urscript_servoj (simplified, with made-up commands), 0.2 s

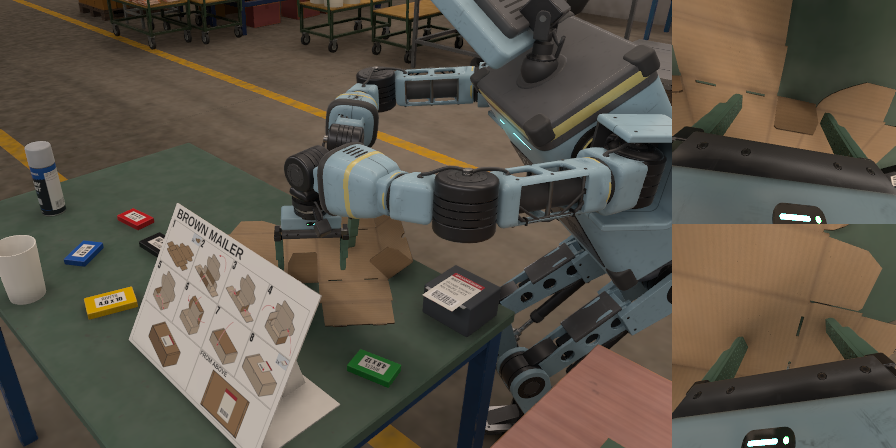R joints 121 21 -91 94 81 -84 52, 543 -55 15, 9 3 -100, 35 -94 0, 110. L joints 129 21 -98 74 -84 83 -43, 618 118 44, 0 -3 -100, 100 -8 0, 110. Torso joints 267. Base. Camera 711 1143 727, -12 -86 -50, -99 14 0
right: servoj([2.1039, 0.3723, -1.5885, 1.6361, 1.4141, -1.4696, 0.9124])
right: rq_move(0)
left: servoj([2.2482, 0.3751, -1.7148, 1.2866, -1.4628, 1.4462, -0.7501])
left: rq_move(0)
set_torso([0.267])
set_base([0.000, 0.000, 0.0000])

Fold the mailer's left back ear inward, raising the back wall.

right: servoj([2.0816, 0.3683, -1.6062, 1.6262, 1.3955, -1.4483, 0.9035])
left: servoj([2.2505, 0.3761, -1.7247, 1.2698, -1.4738, 1.4612, -0.7673])
set_base([0.000, 0.000, 0.0001])
